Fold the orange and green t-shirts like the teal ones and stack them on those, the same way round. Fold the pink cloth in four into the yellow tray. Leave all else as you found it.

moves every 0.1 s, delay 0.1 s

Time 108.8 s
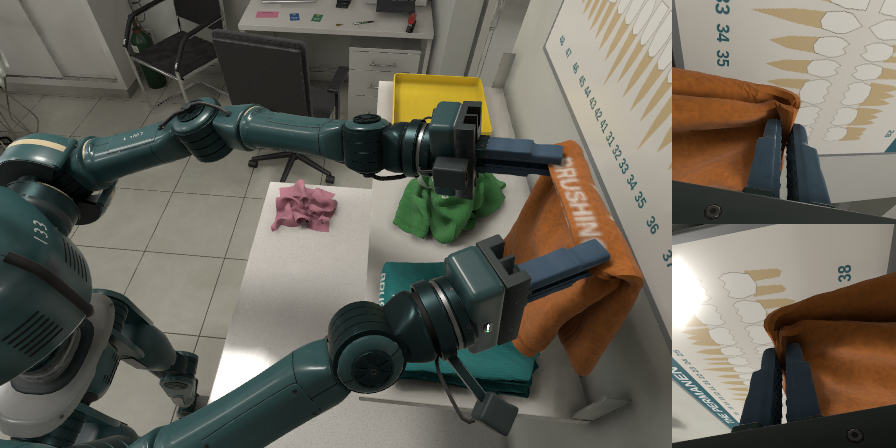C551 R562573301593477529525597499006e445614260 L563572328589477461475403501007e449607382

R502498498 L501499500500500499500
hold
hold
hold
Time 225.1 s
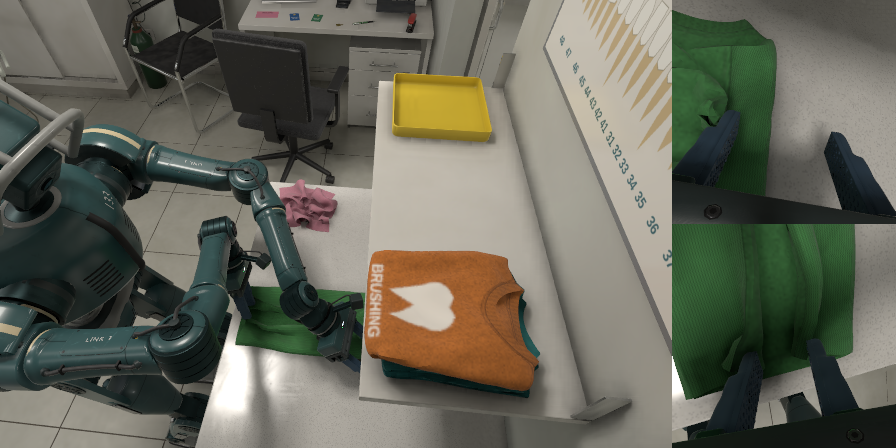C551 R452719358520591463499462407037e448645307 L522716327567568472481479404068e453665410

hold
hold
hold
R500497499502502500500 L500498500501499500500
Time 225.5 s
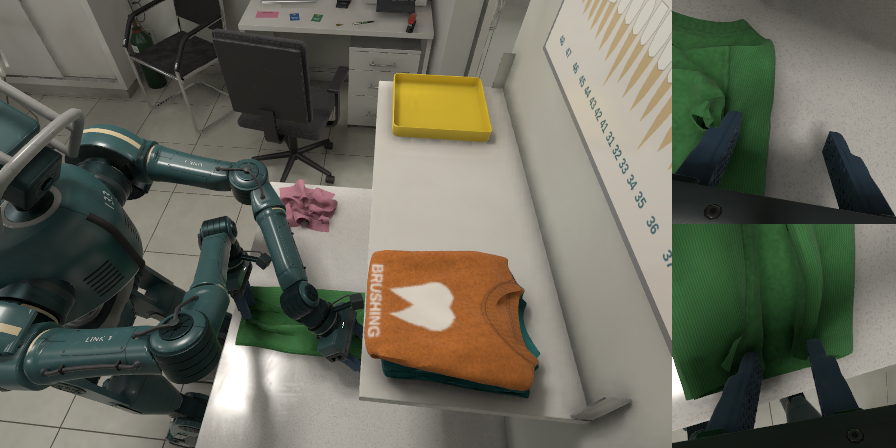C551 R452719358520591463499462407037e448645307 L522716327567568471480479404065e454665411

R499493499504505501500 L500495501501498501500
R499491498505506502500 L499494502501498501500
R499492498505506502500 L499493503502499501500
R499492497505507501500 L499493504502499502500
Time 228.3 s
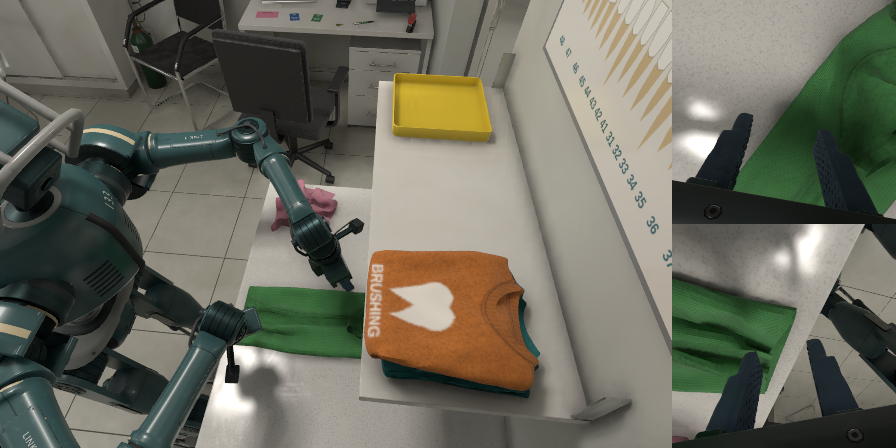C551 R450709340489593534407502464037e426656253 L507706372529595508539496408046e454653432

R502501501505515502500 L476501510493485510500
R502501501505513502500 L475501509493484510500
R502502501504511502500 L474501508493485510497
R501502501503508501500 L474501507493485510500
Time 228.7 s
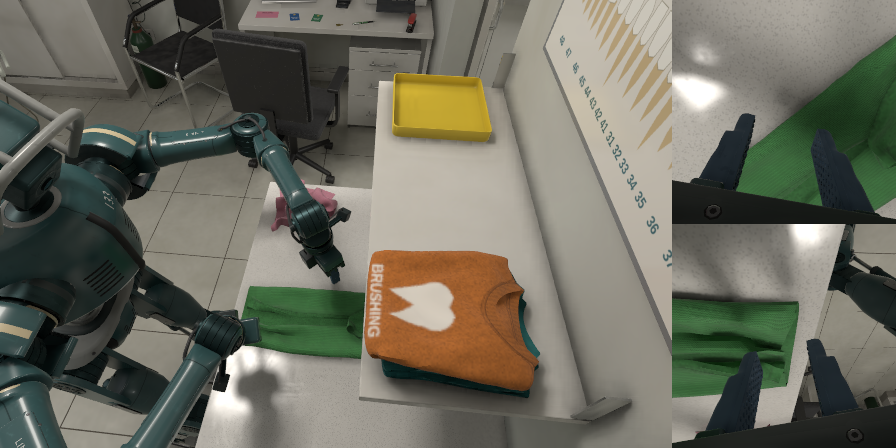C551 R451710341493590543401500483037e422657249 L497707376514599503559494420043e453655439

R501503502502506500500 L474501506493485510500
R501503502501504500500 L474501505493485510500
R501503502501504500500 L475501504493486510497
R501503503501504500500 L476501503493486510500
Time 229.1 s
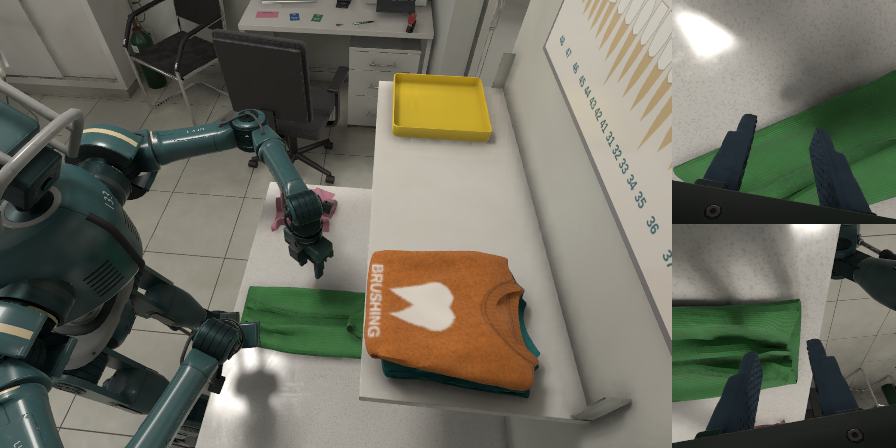C551 R451711341496589546400500491037e421658248 L486707378500600494576496435040e451657447

R501504503501504500500 L477501501493486509500
R501504504501504500500 L479501500493487507500
R501504504502504500500 L481501499493489505500
R501504504502504500500 L482502498493491503500
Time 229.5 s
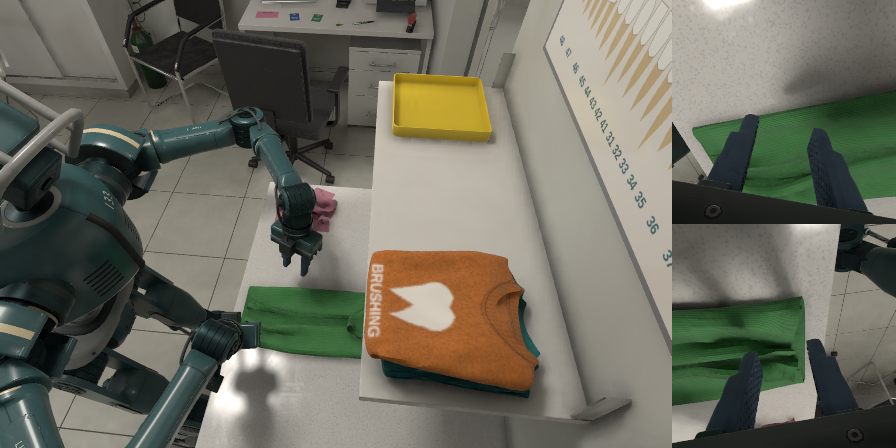C551 R452713343499588547400500498037e421659248 L477707378491598483587499451040e448661454

R501504503501504500500 L483503496494491502500
R501503504501503500500 L483504496494491502500
R501503504501503500500 L483505495494491502500
R501504504501503500500 L484504495494491502500
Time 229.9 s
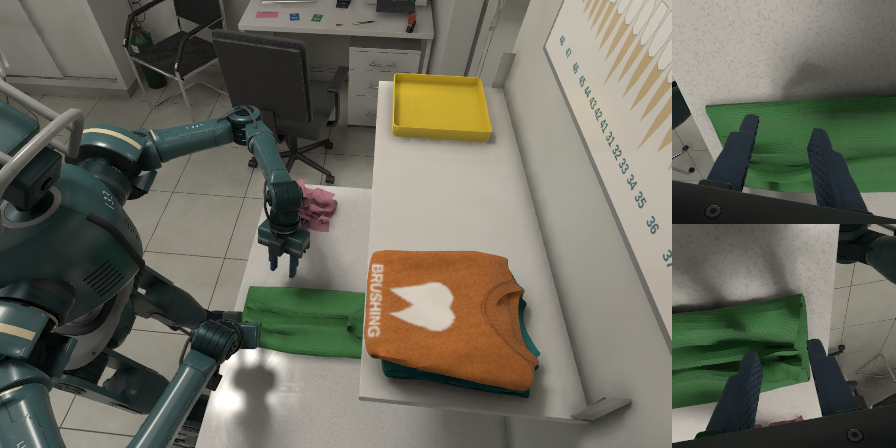C551 R452714344501587549400500503037e421660248 L470709377491596473593498463040e444664460

R500504504501503500500 L485504494494492502497
L486505493494492502500
L486506493494492502500
L487505493495493502500
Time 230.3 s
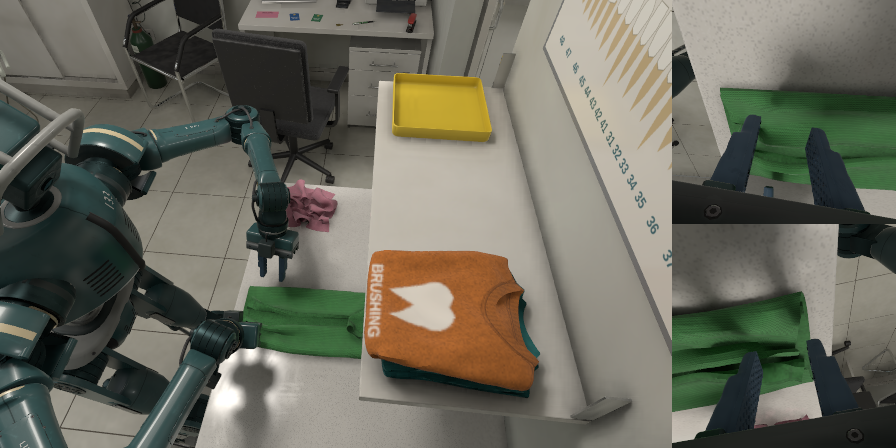C551 R452715346503587550400500506037e421661249 L464710375492593465596498473037e441667464

L488504493495493501500
R501500500 L489505493495494501500
L489505493496494501500
L489505493496494502500
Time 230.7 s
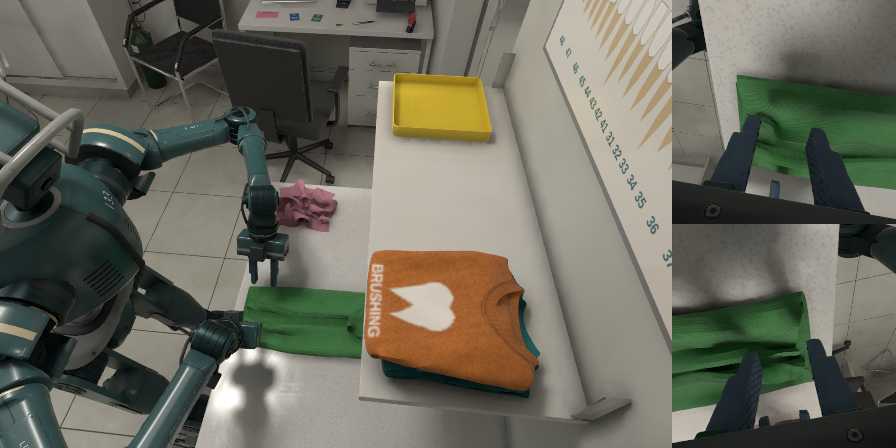C551 R453715346503587550400500506037e421661249 L459713371494590456599498484037e439669467

L490504493496494501500
L491504493496495501500
L492503494497496501500
L495502496498497501500
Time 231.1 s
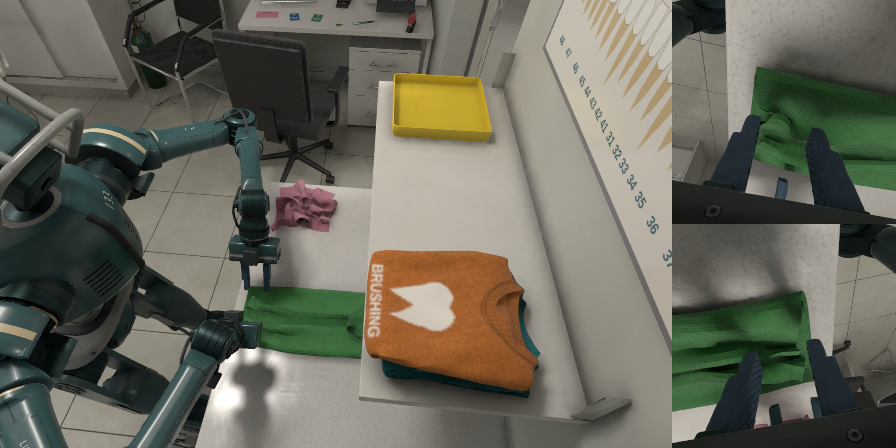C551 R453715346503587550400500506037e422661249 L455714368497587451600500492037e438672468

hold
hold
hold
R501504500 L500505500
R501509500 L501510500
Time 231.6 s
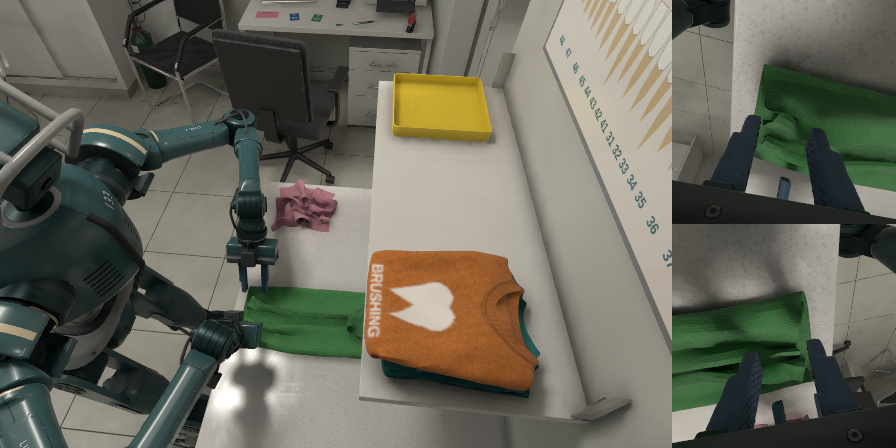C551 R453715346503587550400500506037e422661249 L454715368497587450600500494037e437673468

R502515500e502503502 L501515500
R503517500 L502516500
R503515499 L501516500
R502512499 L501512500
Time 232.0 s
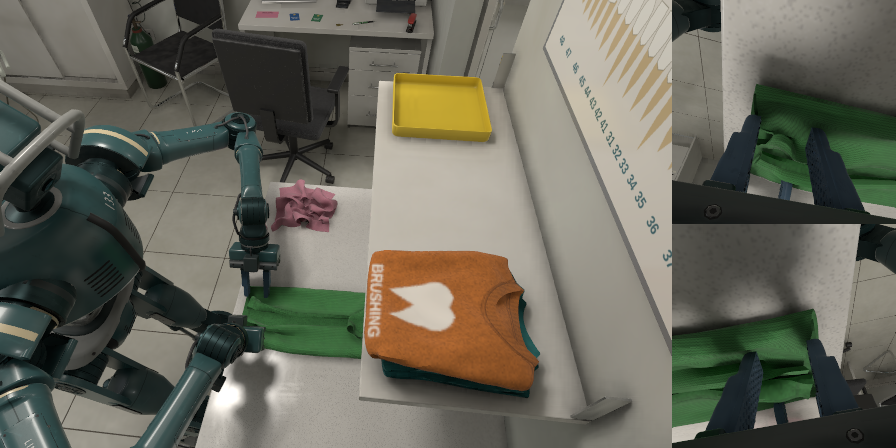C551 R453721346503587550400500506037e422662249 L454720368497587450600500494037e437675468

L501507500
hold
R501504500
hold
R500503500500500500496 L500505500501500500496
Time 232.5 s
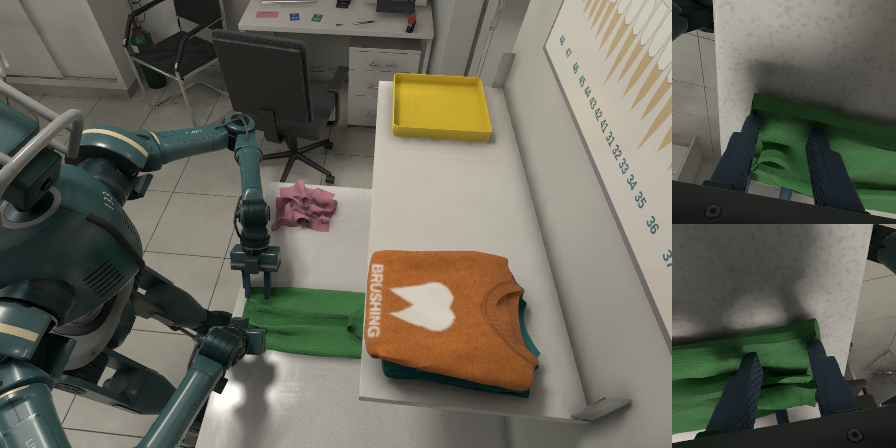C551 R454723346503586550400500506037e422664250 L454722368497586450600500494037e436677468

R501503500 L501505500e501497500
hold
L501504500501500500497
hold
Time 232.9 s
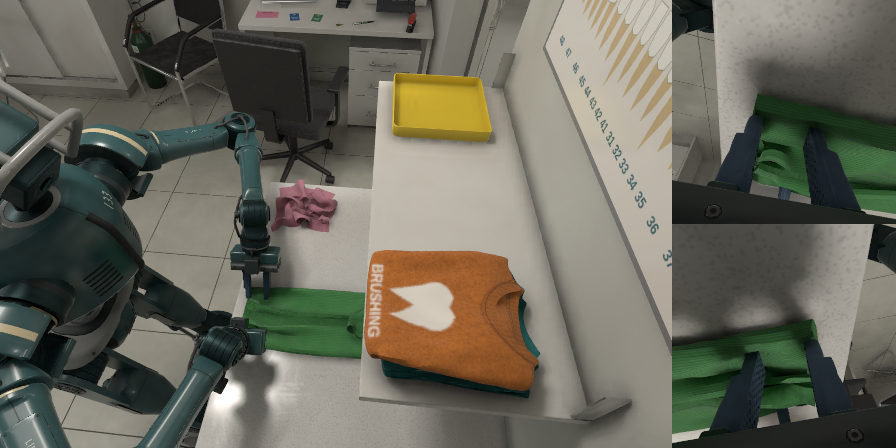C551 R454723346503586551400500506033e422663249 L455722368497586450600500494031e437676468

hold
R501503500499500500494 L501504501500500500496
hold
hold
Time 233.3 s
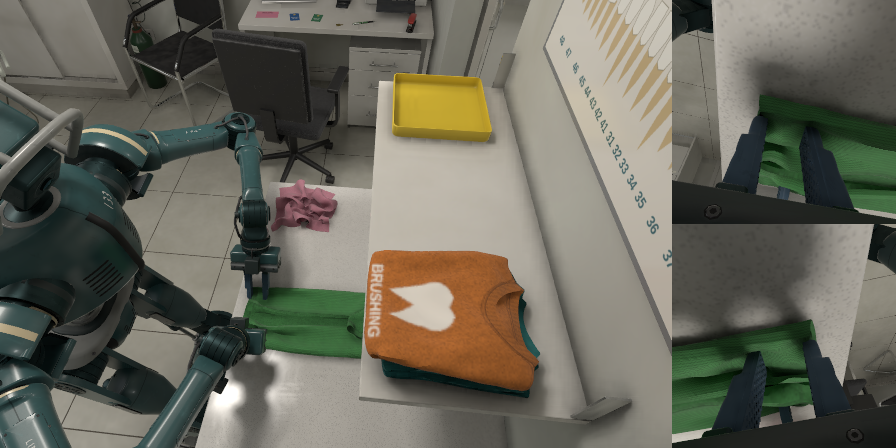C551 R454723346503586550400500506031e422663250 L455722367497586450600500494027e437676468

hold
R501503499500500500495 L501505501501500500495
hold
R501503499499500500497 L501504500501500500497
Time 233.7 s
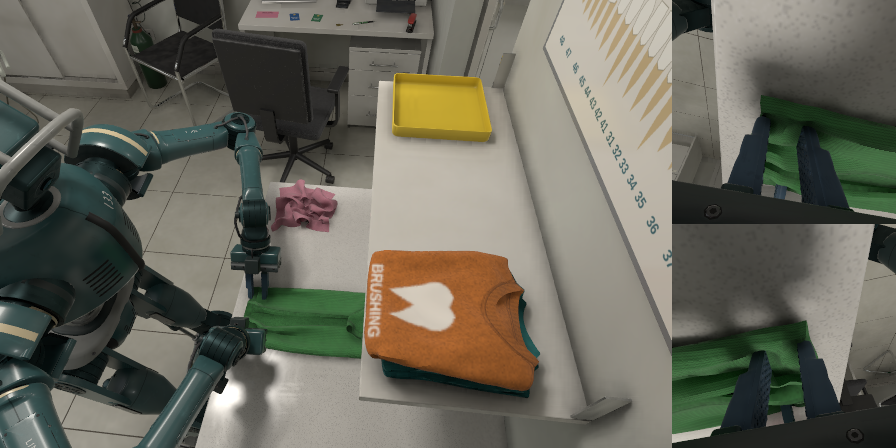C551 R454723346503586550400500506023e422663250 L455722368497586449600500494023e437676468

hold
hold
R501503500500500500496 L501504501501500500496
hold
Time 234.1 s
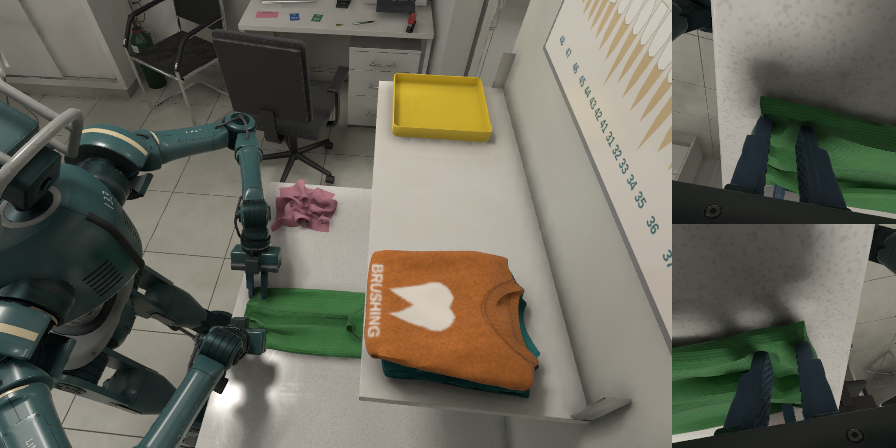C551 R454723346503587550400500506017e422663250 L455722367497586450600500494017e437676468

hold
R501503500499501500494 L501504501501500500494
hold
R501503499500500500500 L502504500
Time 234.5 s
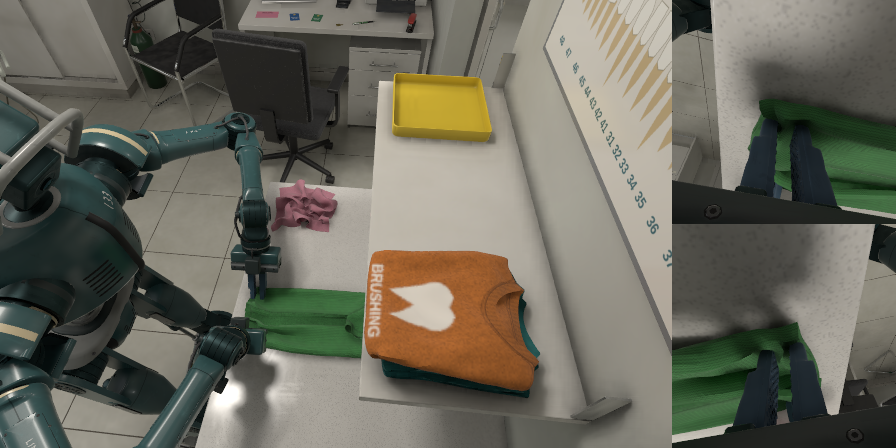C551 R454723346503587550400500506011e422663250 L455722368497586450600500494012e437676468

hold
hold
R501503500 L501504501
R501503500499500500497 L501504501500500500496
R501503500499500500497
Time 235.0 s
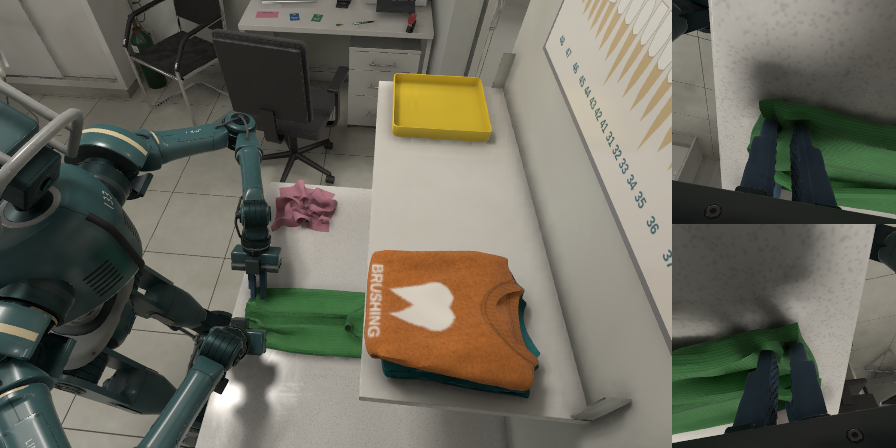C551 R454723346503586551400500506011e422664250 L455722367497586450600500494012e437676468

R502503500499500500497
L501504501501500500497
hold
hold
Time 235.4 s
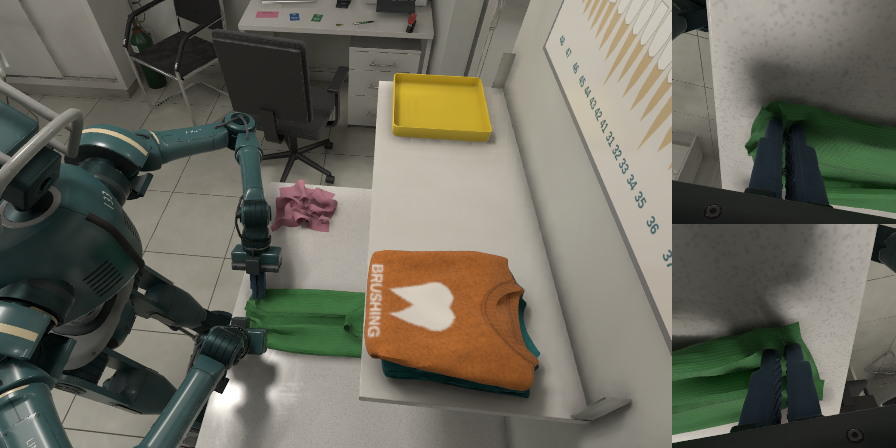C551 R455723346503587550400500506007e423663250 L455722367497586449600500494004e437676468

hold
R501503499500500500500
hold
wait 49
R498500500 L499501501
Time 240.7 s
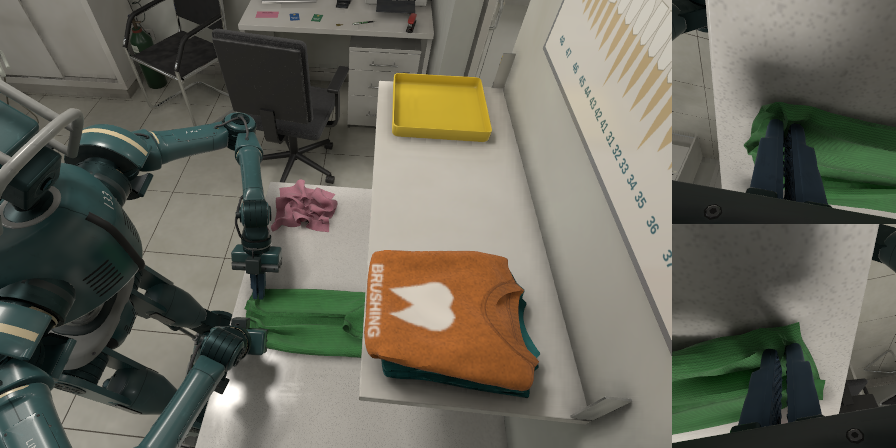C551 R455723346503586550400500506007e422664250 L455722367497586449600500494004e437676468

R496497500 L496497501
R493494500499500500495 L493494501
R490492501 L490492501
R488492501 L489492501
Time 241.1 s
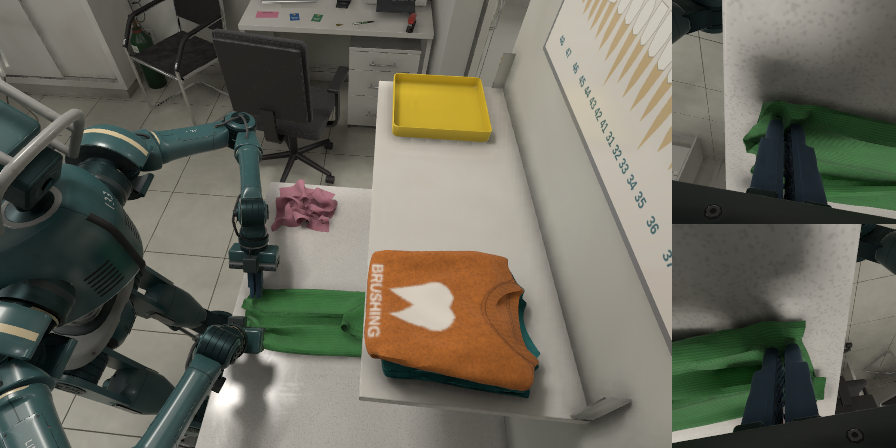C551 R453722346503587550400500506004e422663249 L454721368497587450600500494004e437675468

R487493500 L487492500
R486494500 L486494500
R486495501 L486495501
R487497501 L487497501
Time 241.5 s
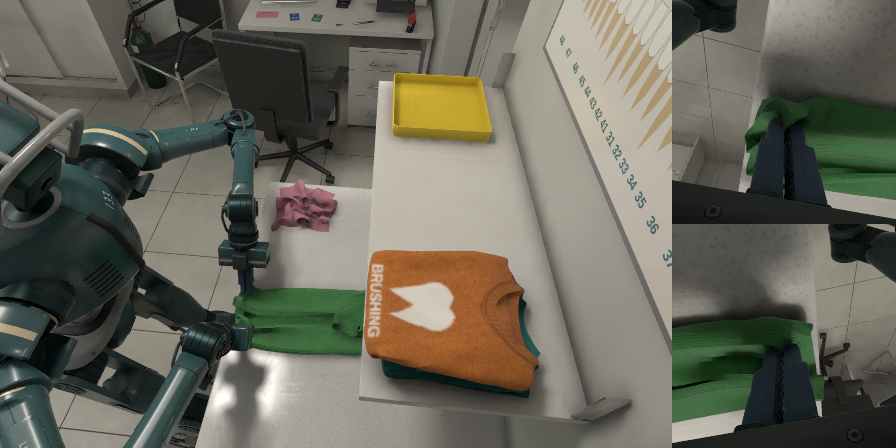C551 R447718346503587550400500506003e420662248 L448718368497587450600500494004e436674469

R489499501 L489498500
R493500500 L493500500
hold
R500500500
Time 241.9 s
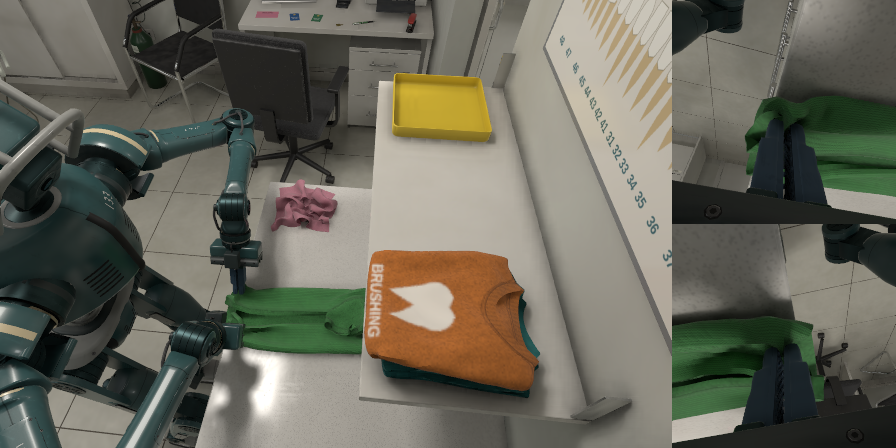C551 R443718346503587550400500506003e419661247 L444717368497587450600500494004e435674470

hold
hold
R504494499500500499500 L504494500500500499500
R508488498500500498500 L508487500500500498500
R511483498500500497500 L512482500500500497500
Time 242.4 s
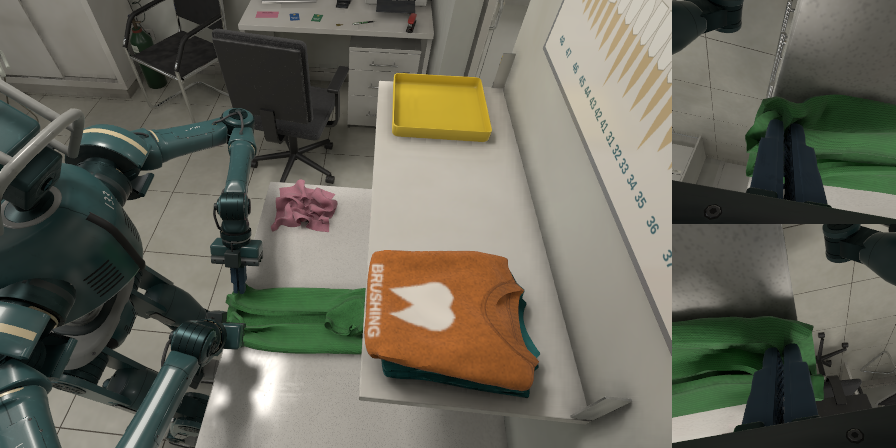C551 R444716346504587550400501506003e419661247 L445715368497587450600499494004e436673470

R513482498500500496500 L513481500500500497500
R517480497500500496500 L517481501500500496500
R520480496500500496500 L520481501499500496500
R523481496499500496500e502489501 L524481501499500495500
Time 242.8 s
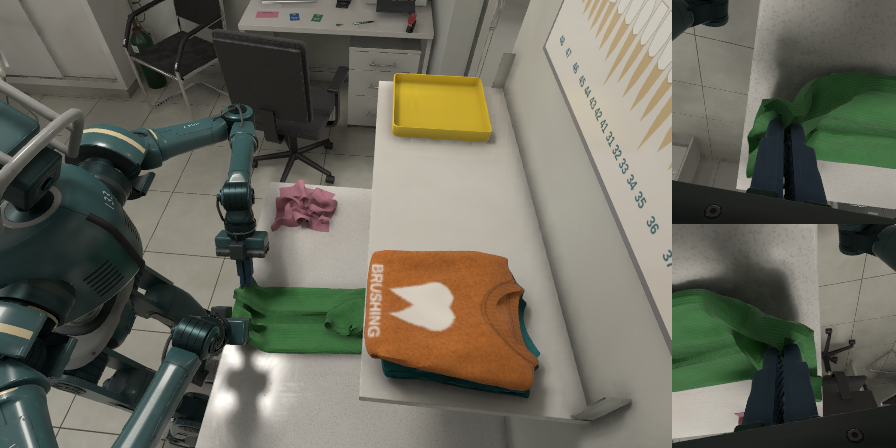C551 R450708345508586550400506506003e419658247 L451708368502587450600494494004e437670470

R525482496499500495500e504489504 L526481501500500495500
R528483495500500495500e503492503 L528483501500500495500
R529485495500500495500 L529485500500499495500
R530488496500500495500 L530488500500499495500
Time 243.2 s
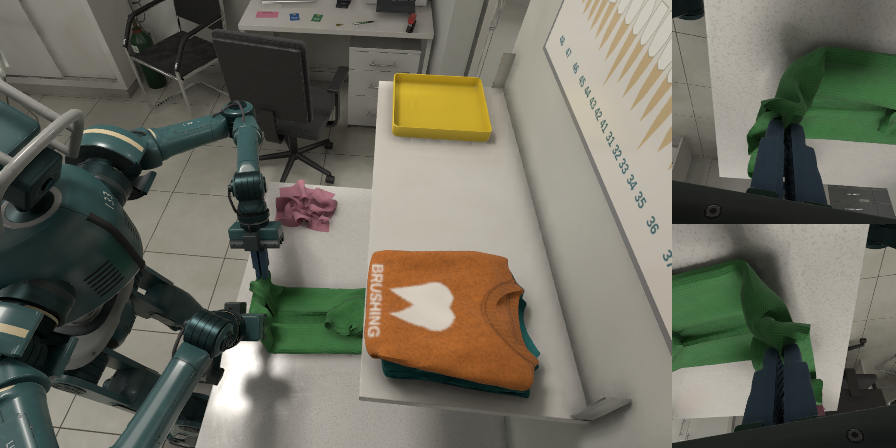C551 R461701343514586549401512506003e420654248 L462700369508586449599487494004e438666469

R530490497499500494500 L531490500500500495500
R530492497499500494500 L530492500499500495500e504493495
R529493497500500495500 L529493499499500495500e504494495
R527494497500500496500 L527494499500500495500
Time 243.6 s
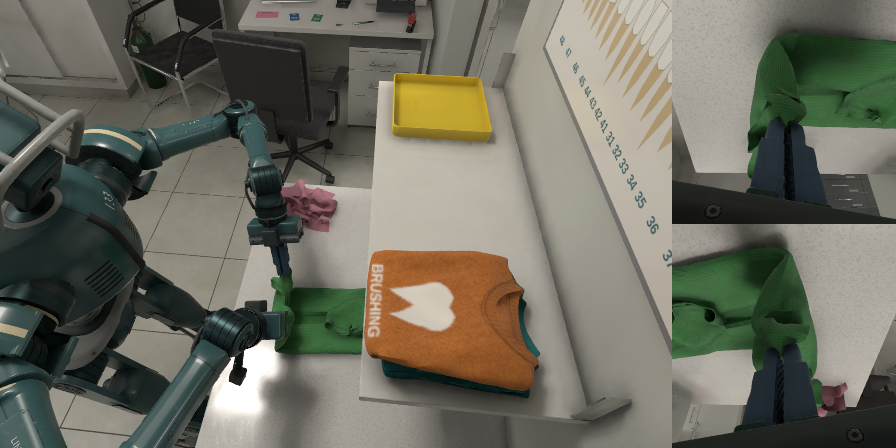C551 R472697342519585549402519506003e423653250 L473696369513585449598481494004e440664466

R525495497500500496500 L525496499500500496500
R523497498500500496500 L523497500500500496500
R519498499500501496500 L519498500500500497500
R511500499 L511499500
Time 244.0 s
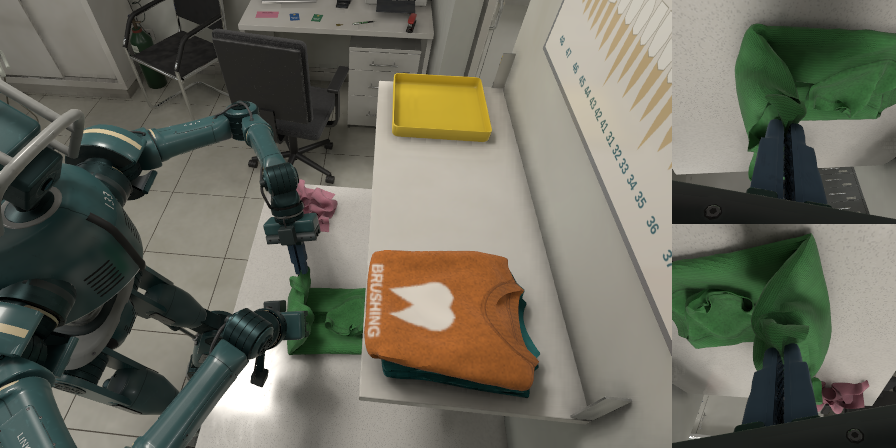C551 R484695341524584549403525506003e426653253 L485694369518584449597475494004e442663464

R504500499
L500500500
hold
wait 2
R507501500499500499500 L507501500500500498500
